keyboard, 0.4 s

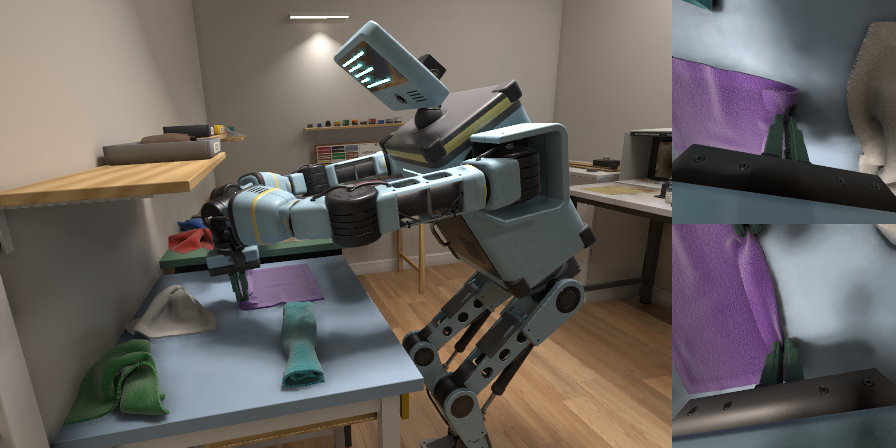R -278 383 995, 12 97 -20, -98 8 -19, 5. L -241 383 850, 6 99 12, -98 8 -19, 6. Base. Camera 1162, -1 25 97, 100 5 0

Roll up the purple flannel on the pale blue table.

R> d7 r14 w2 k1 j7 L> d5 r12 w1 k2 j6
